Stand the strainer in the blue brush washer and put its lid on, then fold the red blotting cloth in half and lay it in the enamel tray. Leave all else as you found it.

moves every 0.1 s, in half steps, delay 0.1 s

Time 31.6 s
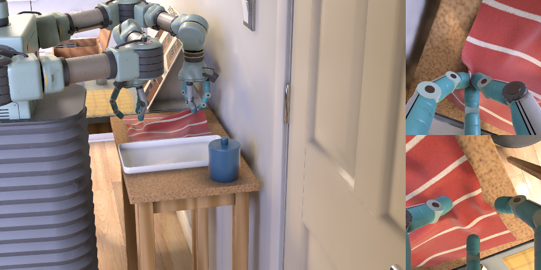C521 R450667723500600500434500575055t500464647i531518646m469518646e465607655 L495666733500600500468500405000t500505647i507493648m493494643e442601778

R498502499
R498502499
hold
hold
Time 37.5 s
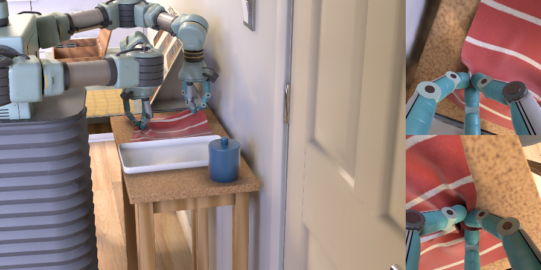C521 R454675724500600500434500575007t500483643i499496643m487505644e465612655 L495666733500600500468500405000t500505647i507493648m493494643e442601778

R495450497
R495452497
R495462497
R498478496
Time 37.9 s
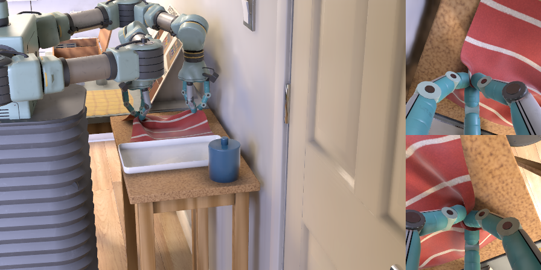C521 R453668724500600500434500575007t500483643i499496643m487505644e465607655 L495666733500600500468500405000t500505647i507493648m493494643e442601778

hold
R499496497
hold
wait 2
R498486496 L499486497
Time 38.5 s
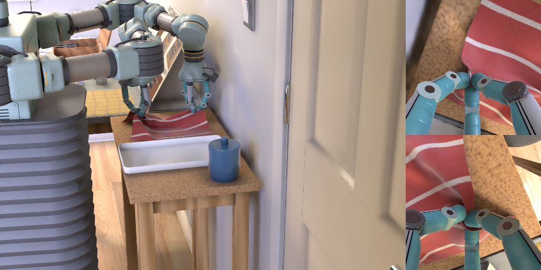C521 R453666724500600500434500575007t500483643i499496643m488505644e465605655 L495666733500600500468500405000t500505647i507493648m493494643e442601778

R498472496 L499470495
R497446494e501474494 L500446493
R496430486501498498500 L500430488
R497428468 L503428474
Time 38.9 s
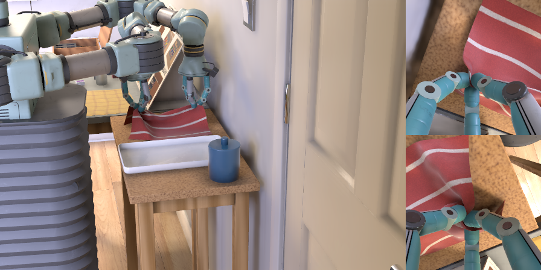C521 R453660724500600500434500575007t500483643i499496643m488505644e465603655 L495660732500600500468500405000t500505647i507493648m493494643e442598777

R501444450 L506442453
R509482432 L511482433500498500500
R515520418499498502500 L513520422e541522449
R517546415 L516548417e543540446
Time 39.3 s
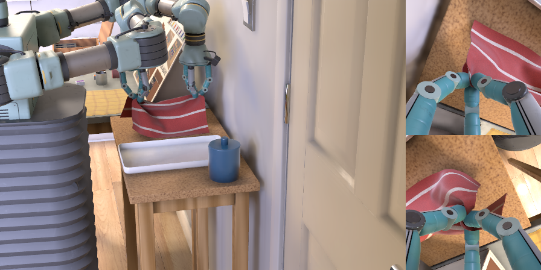C521 R454652715501600500433500575007t500483643i499496643m488505644e468597648 L497652723500600500469500405000t500505647i507493648m493494643e444592772

R515554414 L516554417e543544442
R514552416 L516552417501498498500e540542438
R516548412 L514548416e538540434
R518540409500498500500 L514540411e536536429
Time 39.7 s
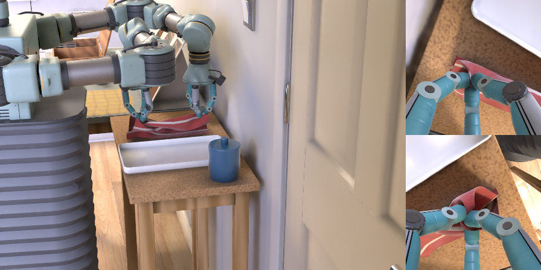C521 R457662699500600500433500574007t500483643i499496643m488505644e474603633 L500662709500600500470500405000t500505647i507493648m493494643e452599762

R520530405 L517530406
R521518404 L519518403
R519512403 L521510404
R519508411 L519508411
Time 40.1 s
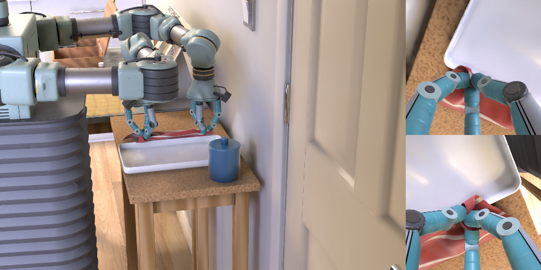C521 R460668682500600501432500573007t500483643i499496643m488505643e476608616 L503668692500600501470501405000t500505647i507493648m493494643e458604748

R517508422 L515508421
R515512430 L513510429
R514514432 L513512434
R514514432 L515514435
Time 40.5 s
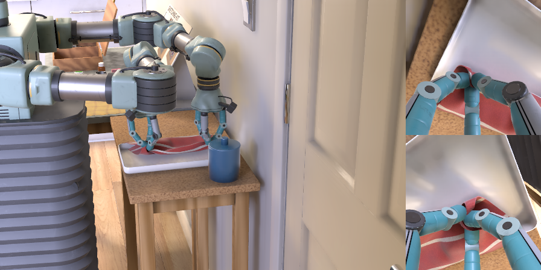C521 R463670668500600501432500573007t500483643i499496643m488505643e475609600 L506670677500600501470501405000t500505647i507493648m493494643e462605733

R515514435 L514514436
R512510447 L510512446
R509508461 L507508460
R502502480 L503504479
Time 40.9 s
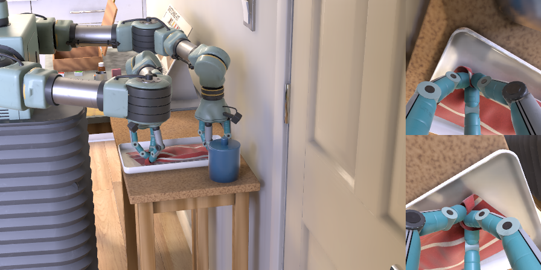C521 R466673656500600501432499573007t500483643i499496643m488505643e473610588 L509673666500600501470501405000t500505647i507493648m493494643e463607720

R500500493
R497498501498500499500 L497498501
hold
hold
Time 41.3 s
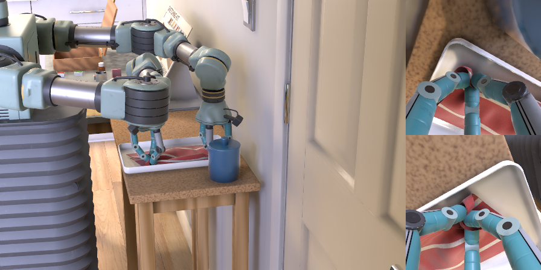C521 R466673654500600500432500573007t500483643i499496643m488505643e472610585 L509673664500600501470501405000t500505647i507493648m493494643e463608717

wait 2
R498496503
R497496505
hold
R498498503
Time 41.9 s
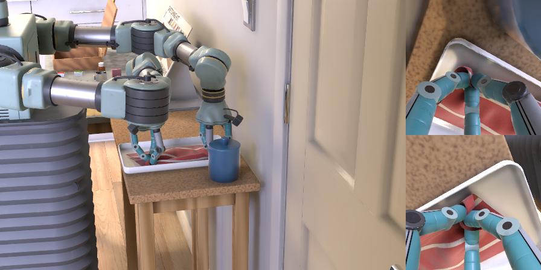C521 R466673655500600500432500573007t500483643i499496643m488505643e472610585 L509673664500600501470501405000t500505647i507493648m493494643e463608717

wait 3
Rt500520488i473488474m529486478 Lt500472479i465523467m525516478
Rt500511495i489497490m517492490 Lt500488489i481514483m512509490
Rt500499501i511510501m500502500 Lt500509498i503501496m494499501
Rt500494503i521515504m492507503 Lt500518500i513495499m486494504
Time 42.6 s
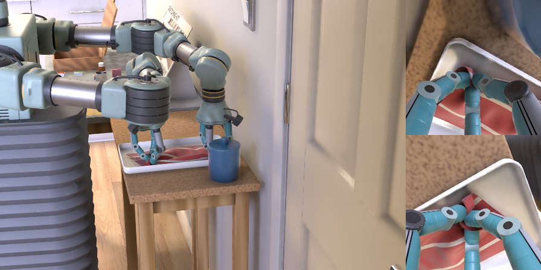C521 R466673655500600500432500573006t500483643i500497643m488506644e472610586 L509673664500600501470501405001t500507646i508494647m493495642e463608717

Rt500492503i522516504m489507503 Lt500518501i515493500m484491505
Lt500512501m489493503
Rt500498501i506504501m496502501 Lt500503500i505497501m496497501
Lt500499500i501500501
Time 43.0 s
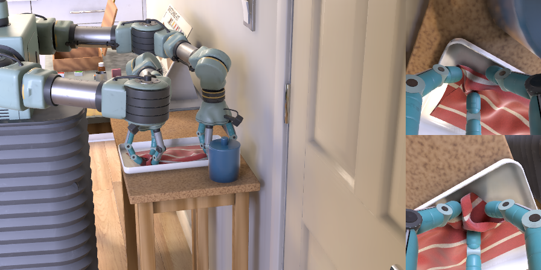C521 R466673655500600500432500573033t500475646i522513646m479513646e472610586 L509673664500600501470501405034t500525647i521488646m479488647e463608717

Ri499499500m501499500 Lm501500500
R497496501
R497494501 L497494501i499500500
R497492501 L497492501
R498486503 L497484501
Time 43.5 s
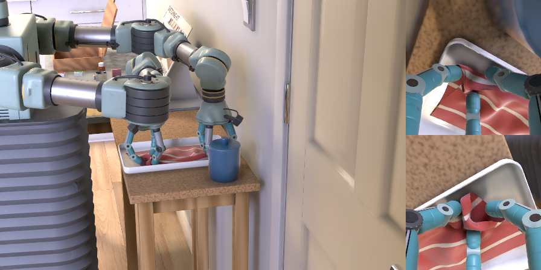C521 R466673655500600500432500573032t500476647i521512646m479512646e472610586 L509673664500600501470501405032t500524647i521488647m479488647e463608717

R498478503 L496474502
R498466503 L495458501
R495450504 L492442502
R494438510 L483426497
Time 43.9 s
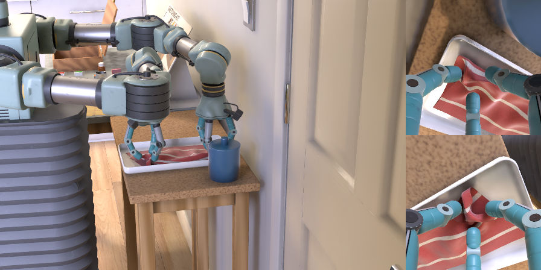C521 R466669655500600500432500573032t500476647i521512646m480512646e472608586 L509668664500600501470501405032t500524647i521488647m479488647e463605717

R489430524 L468416495e497454510
R483430538 L455412490e495452513
R477430552 L448412491e494454515
R473430558 L449420492
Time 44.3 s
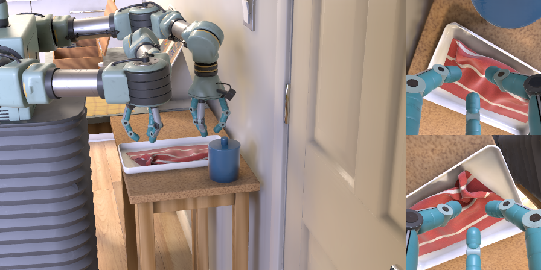C521 R465657660500600500432500573032t500476647i521512646m480512646e473600589 L504654663501600500470501405032t500524647i521488647m479488647e462597719

R475432559 L458440492
R477440552 L472462496
R484456537 L487480499
R489472524
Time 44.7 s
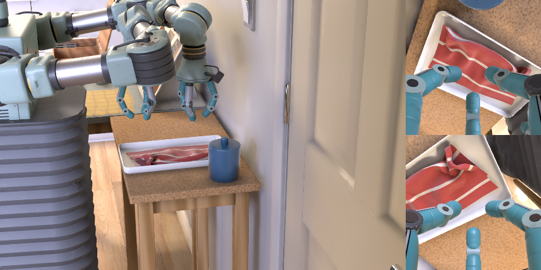C521 R461645670500600500432501573032t500476647i521512646m480512646e474592601 L497644661501600500470501405032t500524647i521488647m479488647e461589721

hold
hold
hold
hold
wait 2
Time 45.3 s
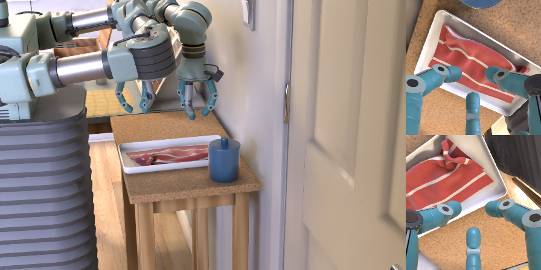C521 R460643672500600500432500573032t500476647i521512646m480512646e474590604 L497643661500600500470501405032t500524647i521488647m479488647e461589722

L496500502
hold
hold
hold
hold
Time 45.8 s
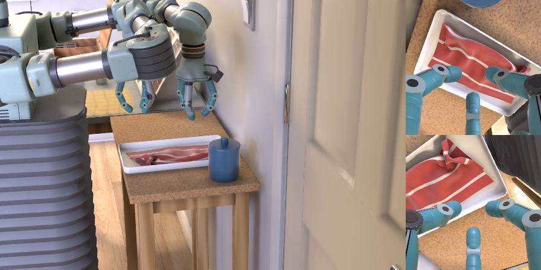C521 R460643672500600500432500573032t500476647i521512646m480512646e474590604 L497644662500600500470501405032t500524647i521488647m479488647e461589722

hold
hold
hold
hold
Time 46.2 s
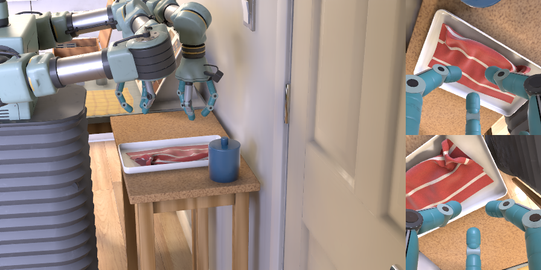C521 R460643672500600500432500573032t500476647i521512646m480512646e474590604 L497644662500600500470501405032t500524647i521488647m479488647e461589722

hold
hold
hold
hold
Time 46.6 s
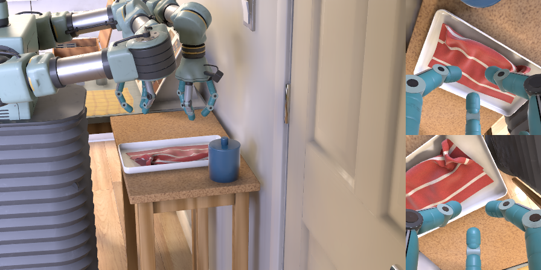C521 R460643672500600500432500573032t500476647i521512646m480512646e474590604 L497644662500600500470501405032t500524647i521488647m479488647e461589722

done
